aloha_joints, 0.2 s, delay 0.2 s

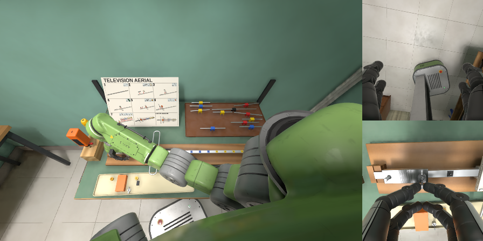R joints -39 7 55 41 134 132 -74, 453 118 81, -4 2 -100, -42 -91 0, 2, tips 19 -9 146, 18 9 146, -18 7 145, -18 -8 146. L joints 100 -36 86 65 64 -153 127, 20 541 134, 0 0 -100, 96 -28 0, 126, tips 18 74 147, 18 -74 147, -18 -74 147, -18 74 147. Torso joints 781. Base. Head -25 55. Camera 97 -28 757, 52 -24 -82, -42 -91 0
[1.749, -0.620, 1.498, 1.126, 1.118, -2.663, 2.225, 1.00, 0.018, 0.074, 0.147, 0.018, -0.074, 0.147, -0.018, -0.074, 0.147, -0.018, 0.074, 0.147, -0.680, 0.126, 0.967, 0.718, 2.336, 2.312, -1.298, 0.01, 0.019, -0.009, 0.146, 0.018, 0.009, 0.146, -0.018, 0.007, 0.145, -0.018, -0.008, 0.146, 0.781, 0.000, 0.000, 0.000, -0.436, 0.961]

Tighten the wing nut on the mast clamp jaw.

[1.749, -0.621, 1.498, 1.126, 1.119, -2.664, 2.225, 1.00, 0.018, 0.074, 0.147, 0.018, -0.074, 0.147, -0.018, -0.074, 0.147, -0.018, 0.074, 0.147, -0.680, 0.126, 0.966, 0.718, 2.337, 2.312, -1.298, 0.07, 0.019, -0.012, 0.146, 0.018, 0.013, 0.146, -0.018, 0.012, 0.146, -0.018, -0.012, 0.146, 0.781, 0.000, 0.000, 0.000, -0.436, 0.961]
